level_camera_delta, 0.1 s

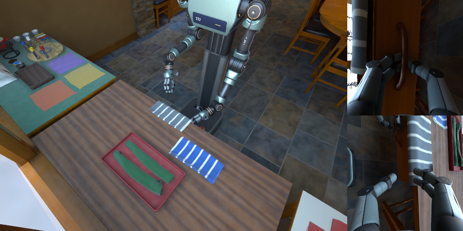R -28 882 929, 3 73 -68, -50 -58 -64, 35, tips 0 -27 145, 12 25 146, -12 25 147. L 124 1034 736, -82 38 -44, 25 91 32, 0, tips 0 9 143, 12 -11 146, -12 -5 143. Base. Camera 1724, 0 78 62, 100 0 0

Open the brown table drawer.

R500500501500500500499t500500501i500500500m500500500 L507498510500500500500t500480489i500519491m500508496
